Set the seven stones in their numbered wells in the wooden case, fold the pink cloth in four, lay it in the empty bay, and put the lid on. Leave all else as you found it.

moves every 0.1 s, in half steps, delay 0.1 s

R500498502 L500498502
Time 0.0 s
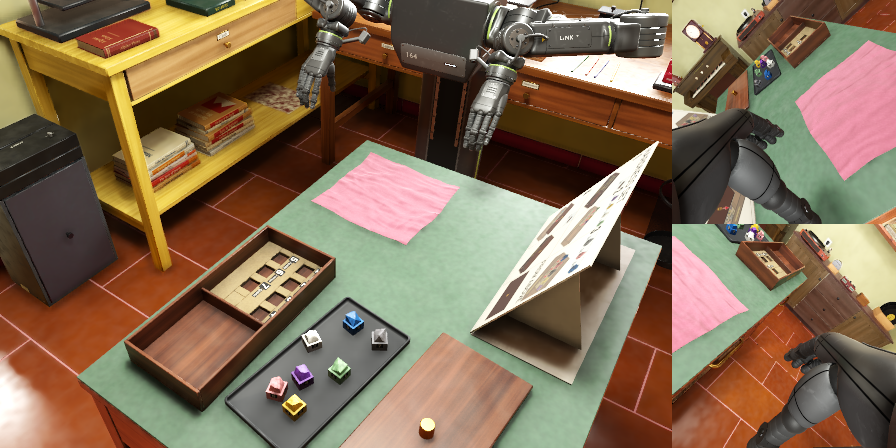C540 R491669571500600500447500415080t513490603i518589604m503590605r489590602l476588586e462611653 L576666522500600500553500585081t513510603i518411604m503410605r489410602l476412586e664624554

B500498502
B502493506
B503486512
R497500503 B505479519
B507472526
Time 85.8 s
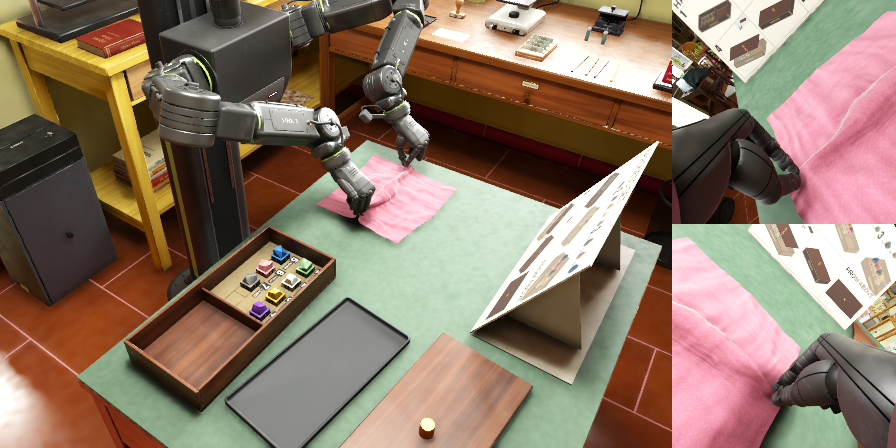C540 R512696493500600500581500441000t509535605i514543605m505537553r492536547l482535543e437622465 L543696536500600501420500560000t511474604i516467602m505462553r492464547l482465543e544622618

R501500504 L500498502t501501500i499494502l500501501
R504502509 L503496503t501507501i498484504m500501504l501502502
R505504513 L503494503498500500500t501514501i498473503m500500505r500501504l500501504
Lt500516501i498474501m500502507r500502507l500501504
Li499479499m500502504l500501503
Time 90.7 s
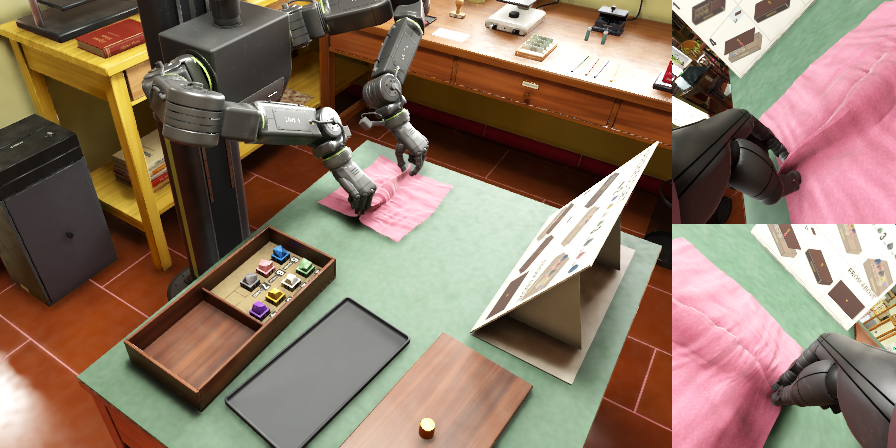C540 R513697495500600500581500441000t509535605i514543605m505537553r492536547l482535543e439623465 L544701536500600500419500559001t513472602i514453602m506463555r492466550l482467545e545625617

Lt500495499i500503500m500499498
hold
Lt500496500i500503500r500499499l500499499
Li500504499
L500498502t501495499
L500496502t501494499i501505499r499499499
hold
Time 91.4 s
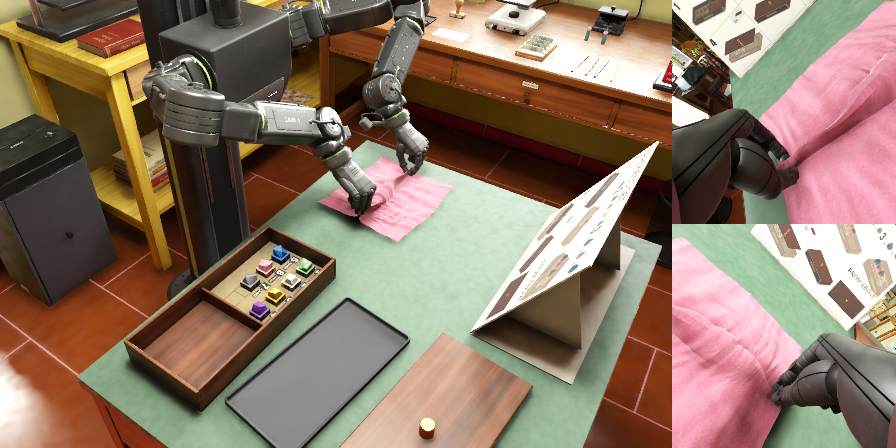C540 R513697495500600500581499441000t509535605i514543605m505537553r492536547l482535543e439622465 L544701536500600500419500559000t513467602i514455603m506462552r492465547l482465543e545625617

Li501506498
L498492500t501493498i501507498
L496484499
L497476497
L495472497t501492497i501508497
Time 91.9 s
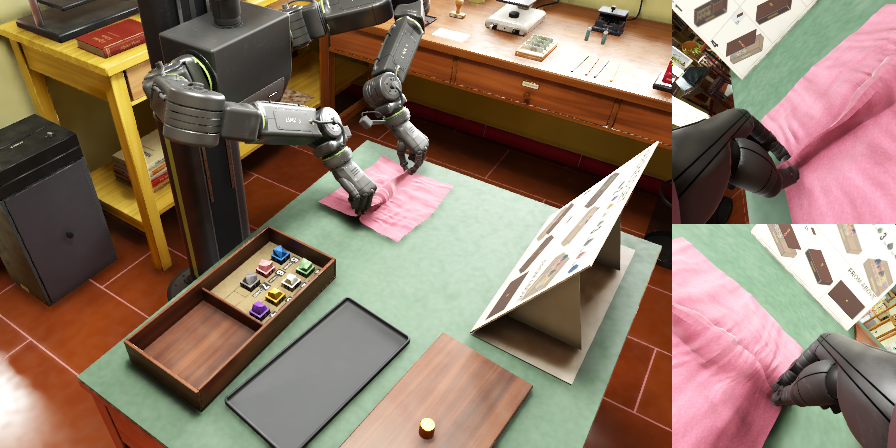C540 R513697495500600500581500441000t509535605i514543605m505537553r492536547l482535543e439622465 L544700536500600500419500559000t513468603i514456604m506462552r491464547l482465543e545625617

L496474499t501491497
L496482499
hold
hold
hold
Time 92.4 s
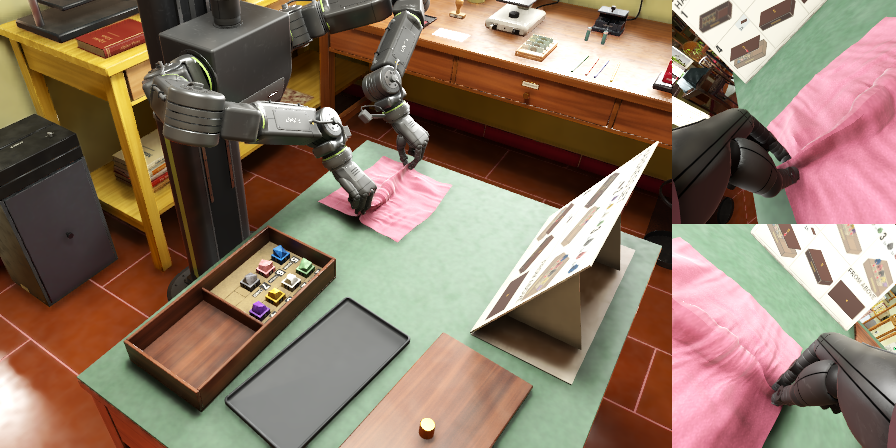C540 R513697495500600500581500441000t509535605i514543605m505537553r492536547l482535543e439622465 L543696536500600500419500559000t513468603i514456604m506462552r491464547l482465543e545623617

R498480500 L500482502
R498456500 L500462502
R498420500 L500430502e486462515
R493394503 L497406503e481450520
R482382508500494500500 L487390511500504500500
R467386517500488500500 L473390520500508500500
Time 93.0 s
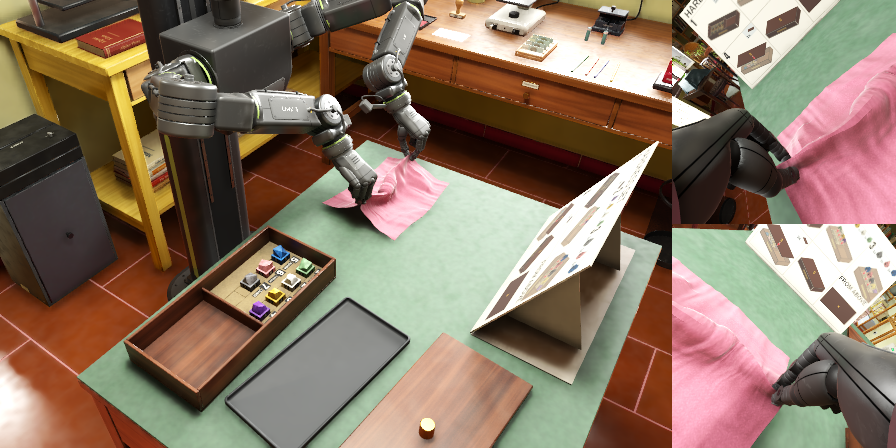C540 R513688495501600500580499441000t509535605i514543605m505537553r492536547l482535543e436618466 L543688536500600500419500559000t513468603i514456604m506462552r491464547l482465543e543618620

R453410528500476500500e436462500 L453408534502520500500
R441436536500468502500 L439432543502528500500
R442462536500466502500 L438458545502528500500
R450478532502472502500 L446476539500524500500
R466490521502482502500 L464490524500516500500
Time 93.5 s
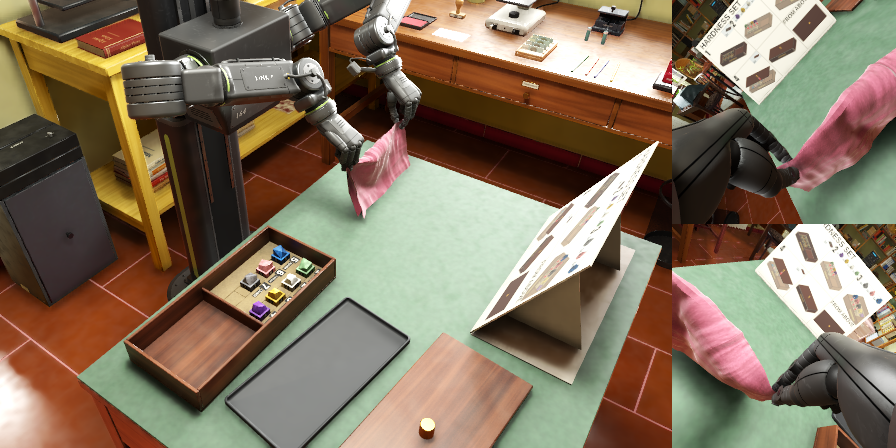C540 R504670500501600499588499453000t509535605i514543605m505537553r492536547l482535543e424611466 L535671542500600500427500568000t513468603i514456604m506462552r491464547l482465543e539611630

L481496512
R493498505500496500500
hold
hold
hold
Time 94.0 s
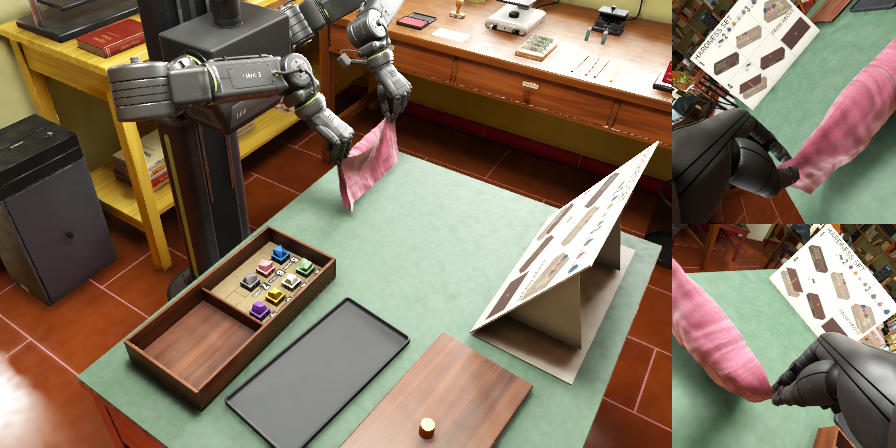C540 R500669502500600500592500461000t509535605i514543605m505537553r492536547l482535543e420611465 L531669545500600500432500573000t513468603i514456604m506462552r491464547l482465543e539612633

hold
hold
hold
hold
hold
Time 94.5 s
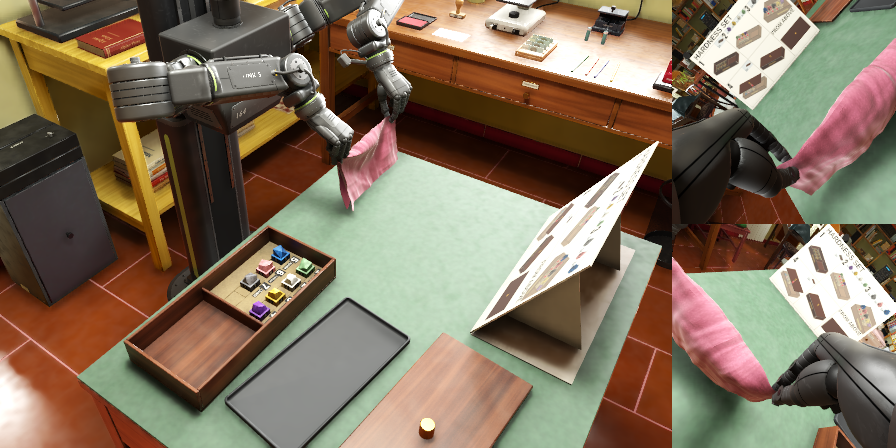C540 R500669502500600500592500461000t509535605i514543605m505537553r492536547l482535543e420611465 L531669545500600500432500573000t513468603i514456604m506462552r491464547l482465543e539612633

hold
hold
hold
hold
hold
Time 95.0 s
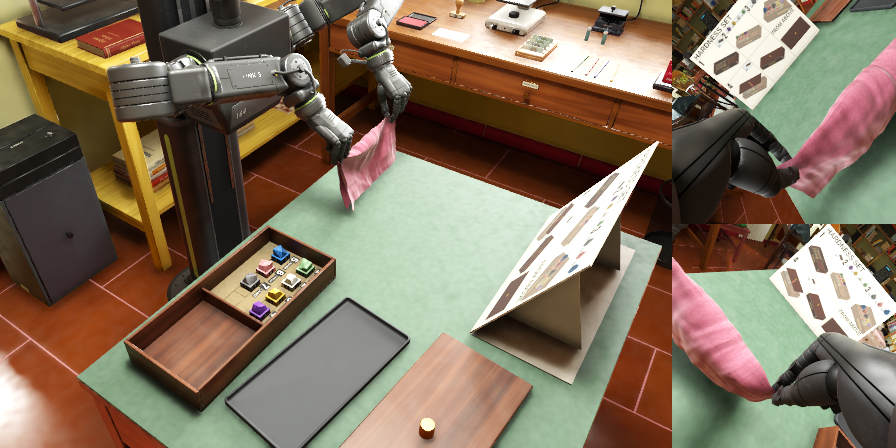C540 R500669502500600500592500461000t509535605i514543605m505537553r492536547l482535543e420611465 L531669545500600500432500573000t513468603i514456604m506462552r491464547l482465543e539612633

hold
hold
R508514494502500502500 L507514495502500502500e502500490
R520532486503500505500 L519532488505500503500
R539558474504500509500 L536558476506500508500
R554578463505500513500 L551578465510500509500
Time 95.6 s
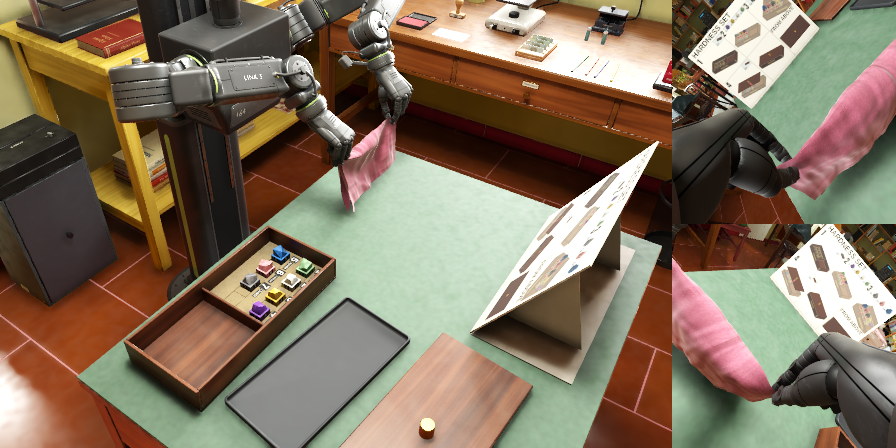C540 R501671501499600501592501461000t509535605i514543605m505537553r492536547l482535543e421612465 L532671544499600501432499573000t513468603i514456604m506462552r491464547l482465543e539612632

R568590454507500516500e571538502 L566590454511500513500
R576594448508500518500e577540505 L576592448515500514500
R580592445508500520500 L580590445515500516500
R580586445508500520500 L580584445515500514500
R574572447507500516500 L573572449514500511500
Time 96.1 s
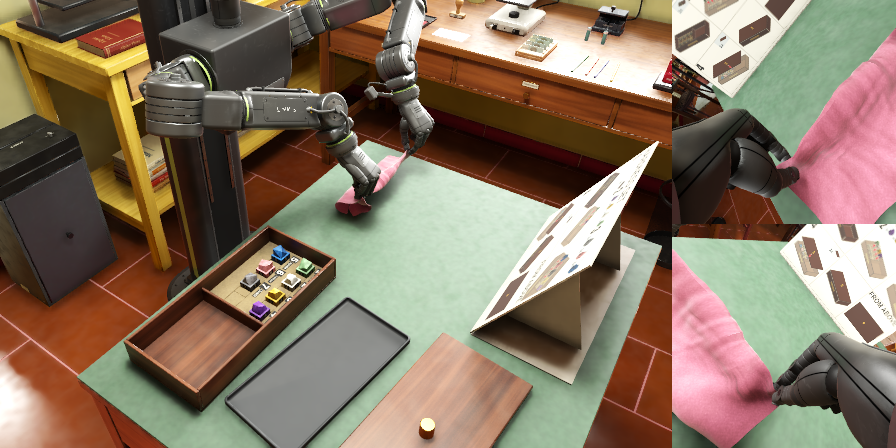C540 R514688493487599506591514461000t509535605i514543605m505537553r492536547l482535543e434619465 L544688536490599510433486573000t513468603i514456604m506462552r491464547l482465543e543619621

R566556454506500512500 L566556456510500509500e505538431
R556538460503500507500 L556538462
R546524468501500504500 L546524468503500503500
R532514479t505510497i501492497m500500501r500500501l500500501 L532514479t501496499i501503499m500500502r500500501l500500501
Rt504497499i499506500m500498504r500500503l500499503 Lt500504500i499494500m500501506r500501503l501502505
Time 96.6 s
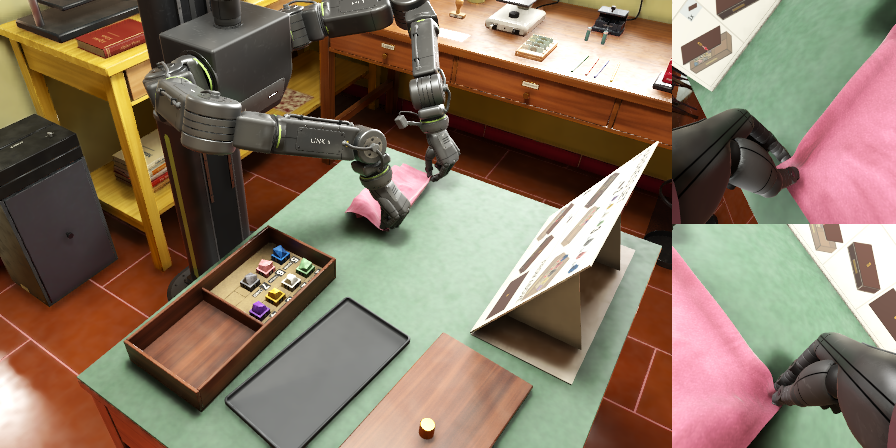C540 R527699483478597509589524462000t509535605i514543605m505537553r492536547l482535543e446627467 L557699527484597518434476571000t513468603i514456604m506462552r491464547l482465543e545627608

R505502497500500500500t504486500i499513500m500499505r500498506l501498506 Lt500510501i499488501r500502507l501502504
R500498500t505487499i498516500m500500505r500499504l500499504 Lt499511501i498488501m500501507r500501505l501502506
Rt503489499i499514499m500500505
Rt501496499i499511498m500500502r500500502l500500501 L498498500t500503500m500501503r500500502l500500502
Rt500499500i499507499m500500502l500500501 Lm499500502l500500501
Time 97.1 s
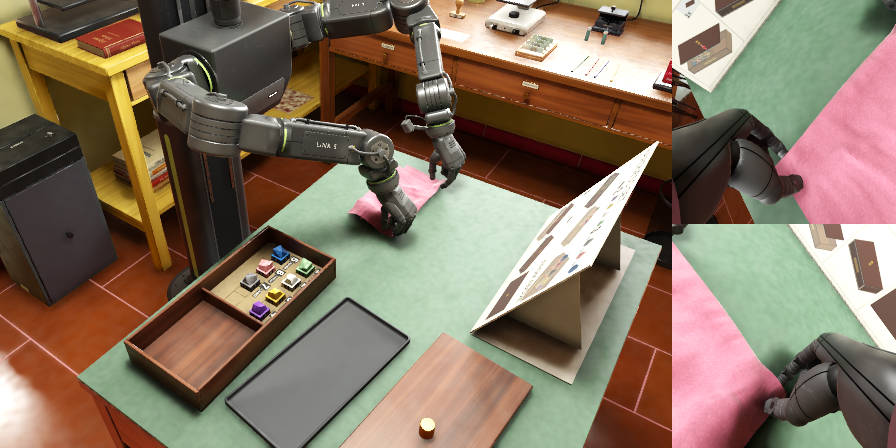C540 R529700482478597510589524462010t513523605i513555605m505536559r492535552l482533548e448629468 L559700525483597518434476571011t512477604i513445605m506463560r491466553l482467549e545628606

Rm500500502 Lr500500502
Rr500500501l500500501
Ri499501501r500500501 Lr500500501
Rl501500501 Li500499501
R500498500r500499501 L500496500
R508488494498500498500i500500501 L510486494498500498500
R517474489497498493500t500495500i500505501l500500501 L515472489495500497500t500503500i500496500
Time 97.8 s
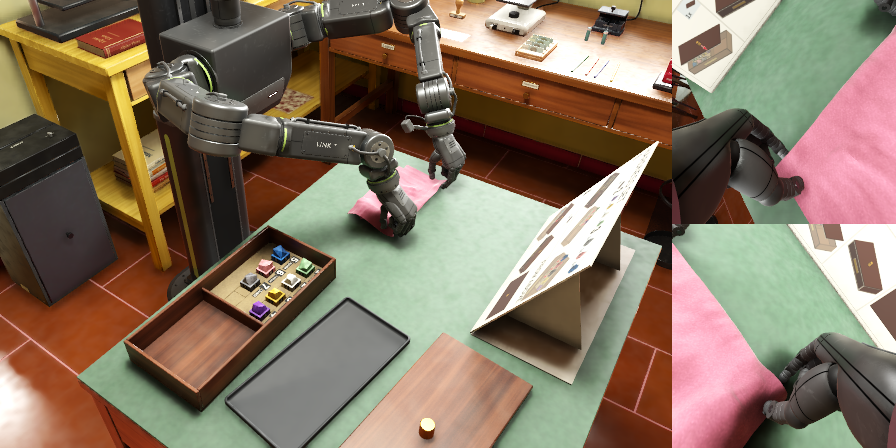C540 R529700482478597510589524462013t513522605i512559605m505536562r492535555l482533549e448629468 L559700525484597518434476571012t513478604i513444606m505464562r491466555l482467550e545628606

R517456498496492489500t500489500i500510501e497482503 L502456490491506494500t500509500i500491499
R512446511495484485500t500488500i500509500 L482446496488516491500t500513500i500488499
R508454520497472485500 L465454500487528493500
R507470524499462487500 L457472500489538495500i500495500
R511486525502454492500 L453488497490546498500e504502519
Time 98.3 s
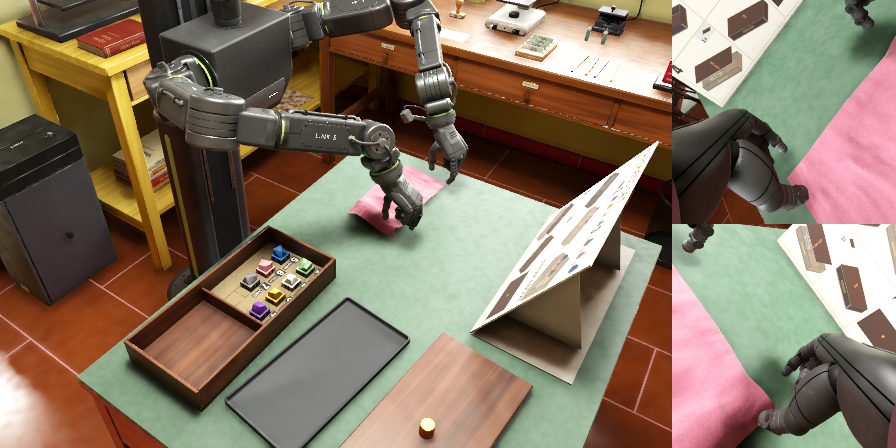C540 R532692483484599506594516471030t513510605i512569605m505536562r492534555l482533550e446626468 L558692523489599513440483578030t513490604i513431605m505463562r491466555l482467550e545625610

R515496526502452492500 L452496495492548498500
R516498528504450493500 L449498497494550501500
R514498530502450492500 L448498496494550501500
R513498532502450492500 L447498498494550501500
R514498530502452492500 L448498496492550500500
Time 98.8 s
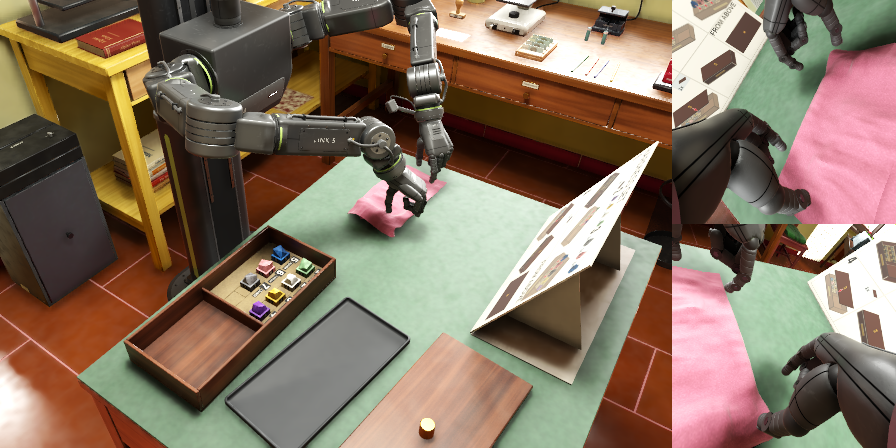C540 R535691487488599503599512500031t513509605i512570605m505536562r492534555l482533550e446629467 L550691523494599511466487593032t513491604i513430605m505463562r491466555l482467550e545626613

R514500530501452494500 L448498496492550500500
R514498530501452494500 L448498496492548500500
R514500530501450494500e524526510 L448498496494548501500
R515498532504450493500 L446498496494548501500e503518497
R516498530504450493500 L446498496494550501500e502518490
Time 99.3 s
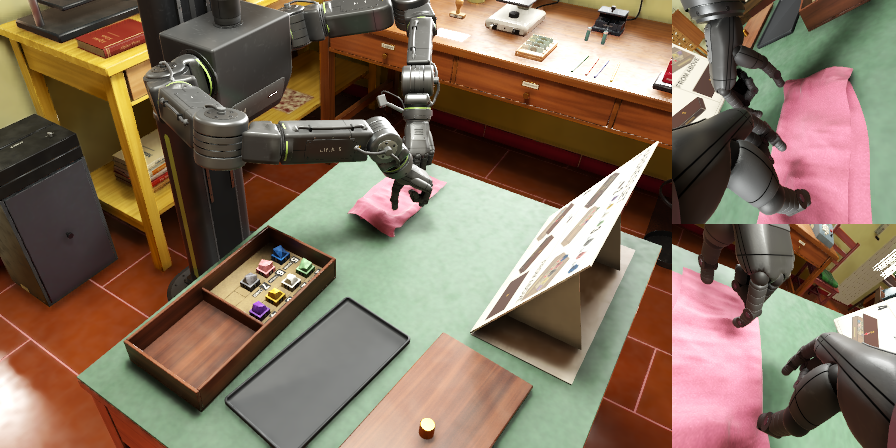C540 R539691493492600500593508536031t513509605i512570605m505536562r492534555l482533550e450636468 L539691521497600507502493600032t513491604i513430605m505463562r491466555l482467550e546631614

R514498530504450493500 L448498496494550501500
R514498530502450492500 L447498498494550501500
R514498530502452492500 L447498498492550500500
R514498530502452492500 L447500498492548500500
R514498528501454494500 L449498497492548500500
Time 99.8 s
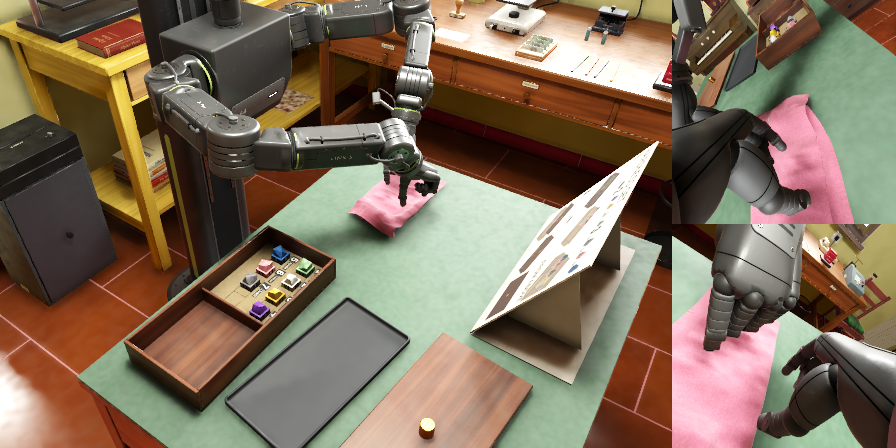C540 R542691499497600500576503565031t513509605i512570605m505536562r492534555l482533550e455642470 L529691520499600503536497593032t513491604i513431605m505463562r491466555l482467550e547635613

R511498525501458494500 L456498496494540501500
R508498520501468496500 L464498498496532499500
R503500513501480496500 L478500499498520500500
R501498506500490498500
hold
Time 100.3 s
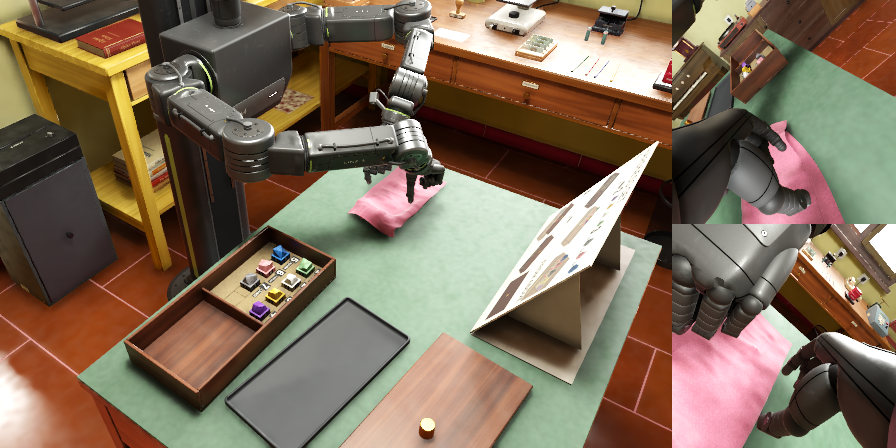C540 R545691503500600500559500581031t513509605i512570605m505536562r492534555l482533550e459645474 L522691520500600500556500583032t513491604i513431605m505463562r491466555l482467550e547638611

L498498502
hold
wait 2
R500510502 L498512502e499502494
R501524504 L498524500e500510492
R501538504 L496540499500502500500e500518490
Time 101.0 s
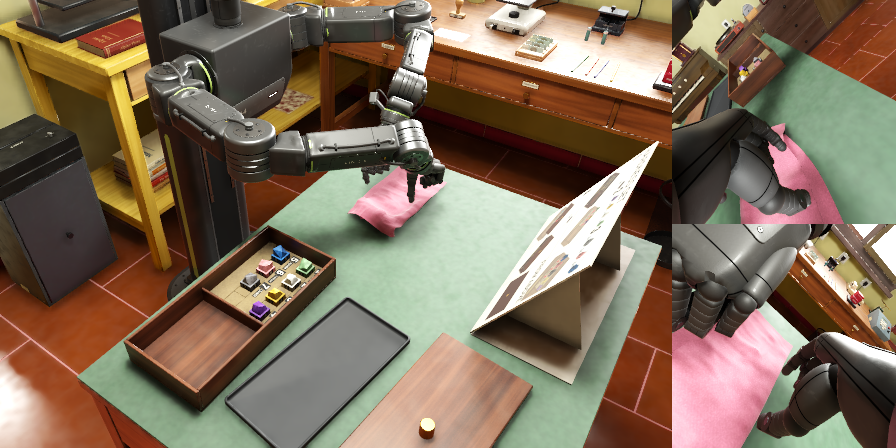C540 R545691503500600500557500582031t513509605i512570605m505536562r492534555l482533550e460645474 L521691520500600500557500582032t513491604i513430605m505463562r491466555l482467550e547639610

R501546504 L498546500e500522490
R499546504 L498546500
R499540504 L498540502
R497526503 L498526502
hold
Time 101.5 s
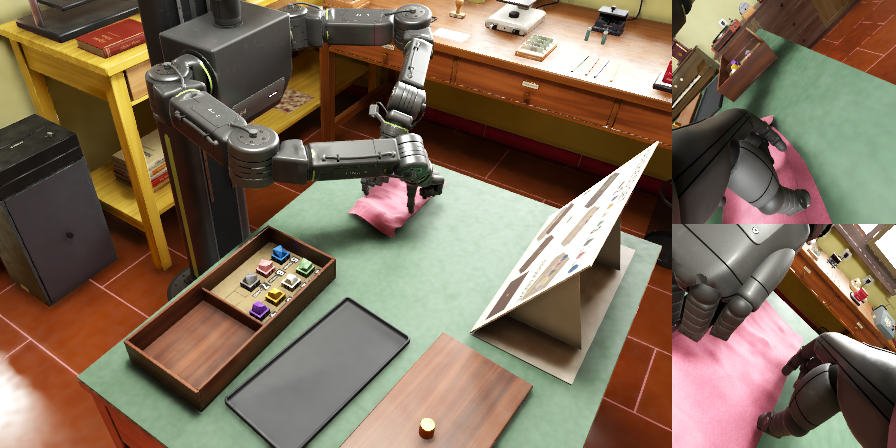C540 R545700504500600500558500582031t513509605i512570605m505536562r492534555l482533550e461650475 L521700519500600500558500582032t513491604i513431605m505463562r491466555l482467550e547642609

R498504502
hold
Ri501500500
hold
L498502500
R498504502 Lt500500501
L498504500
hold
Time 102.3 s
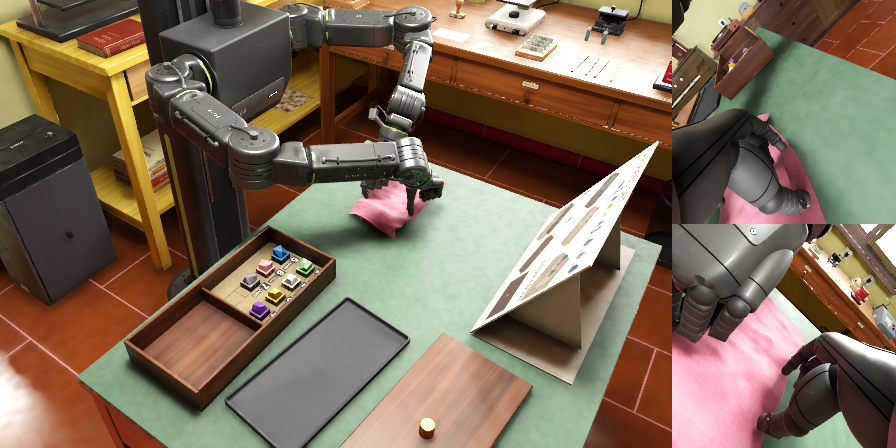C540 R545701504500600500558500582031t513509605i512570605m505536562r492534555l482533550e461650475 L521701520500600500558500582032t512491604i513431605m505463562r491466555l482467550e547643609

Rt500505500i500495500 Lt500495500i500505500
Lt500496500
R498506502 Li500505500
Rt500505500i500495500 Li500505500
Ri500495500 Li500505500
R498504500 L500504502t500501500
Ri501495500 Li500505500
Rt501505500i501495500
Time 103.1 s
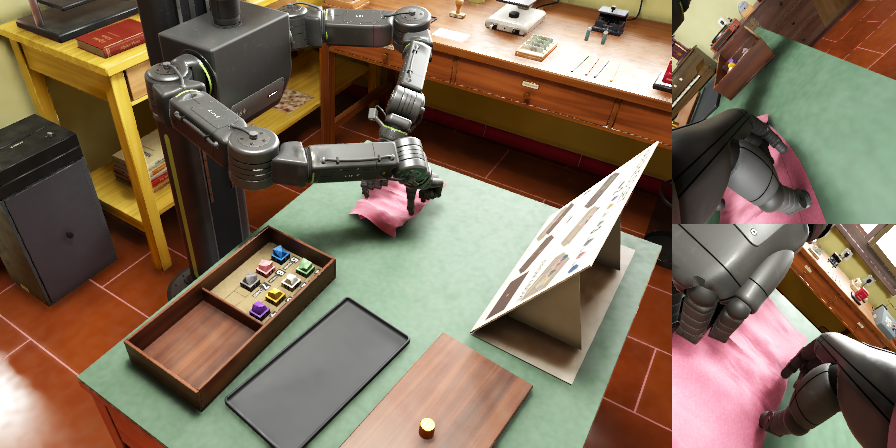C540 R545701504500600500558500582026t512512605i512565605m505536562r492534555l482533550e461650475 L521701519500600500558500582031t512492605i512433605m505463562r491466555l482467550e547643609

R500506500i501495500
Rt500505500i500495500 L500504502i501505500
Ri500495500
R498504502t500505500i500495500 Lt501499500i501502500
Rt500506500i500494500 Lt501494499i501507499m500500499
R498506500i500494500 Lt501489499i501511498m501500497r500500498l500500498
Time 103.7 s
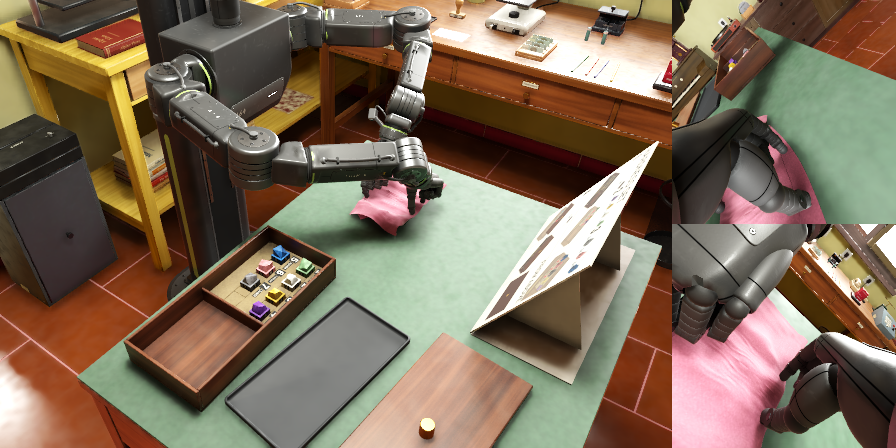C540 R545700504500600500558500582021t512514605i512561606m505536562r492534555l482533550e461650475 L521701519500600500558500582031t512492605i512434606m505464562r491466555l482467550e547643609

Rt501506500i501493500 Lt501487499i502514498l501500498
R498506500t501507499i501492499 Lt501487499i502513498m500500497r500500498
Ri501491499 Lt501487499i501508499m500500497r500500498l501499498
Rt500506499 Lt501487498i500506499r500500498l501500498
Ri500498500 Lt501487498i500505499m500500497r500500498l500500498
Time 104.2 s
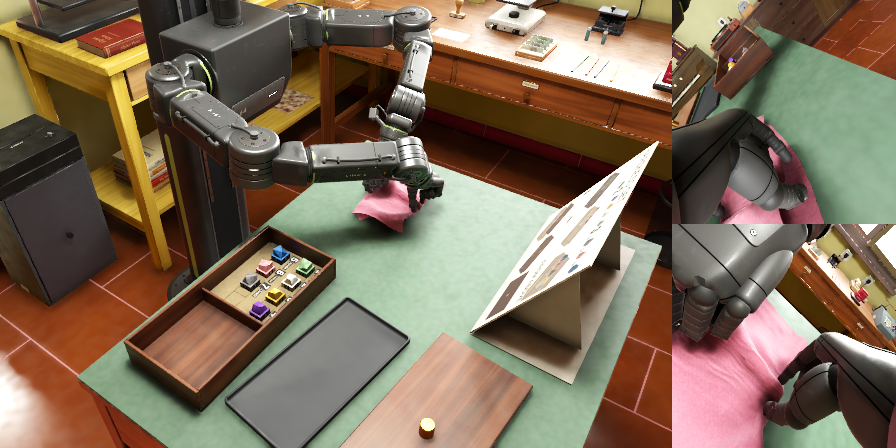C540 R546700504500600500557500582011t513522604i512555606m505536562r492534555l482533550e461650475 L521701520500600500558500582016t513485604i514449603m505464558r492466552l483467547e547643609

R498500500500500500500t500503500 L498500500500500500500t500502500i498497502m500500505r500500504l500500503
Rt500503500 Lt500505501i499497503r500500504
Rt500503500 Li499498502
R498500500t500503500 Li500502501
Rt500503500 Li500503500
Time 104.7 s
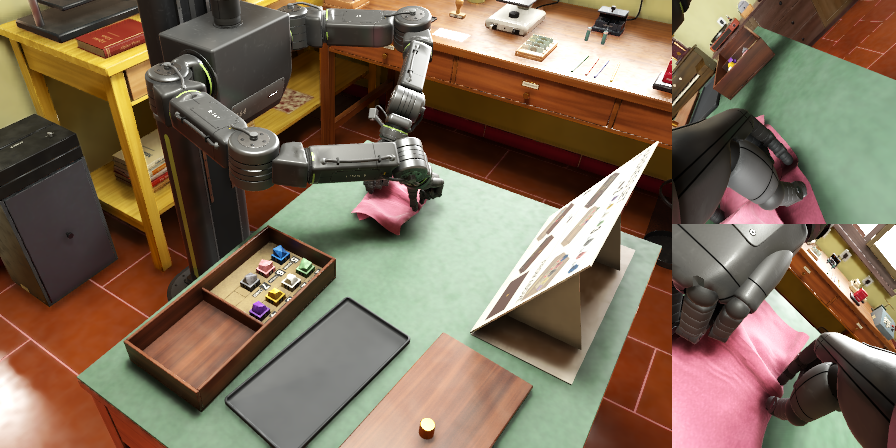C540 R545700504500600501558499582006t513527604i512555606m505536562r492534555l482533550e461650475 L521701520500600500558500582014t513484604i513451605m505464562r492466555l482467550e547643609

Rt500503500 Li500504500
Rt500503500 Li500505500
Rt500503500 Li501505500
Rt500503500 Li501506499
Rt499503500 Li501507499
Rt499503500 Li501507498
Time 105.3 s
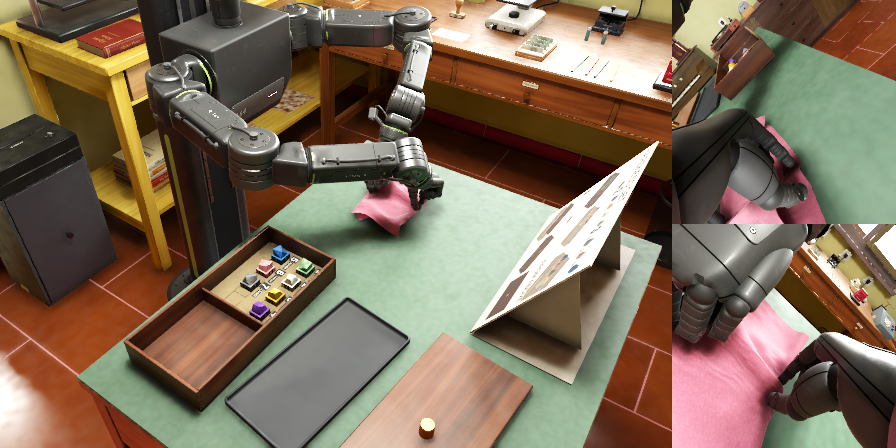C540 R545700504500600500558499582002t513531604i512555606m505536562r492534555l482533550e461650475 L521701520500600500558500582014t513485605i514454606m505464562r492466555l482467550e547643609

R498504502t500503500
Rt500504500 L500504502i501504499
Rt500504500
R498504500t500504500
Rt500504500 Lt500494500
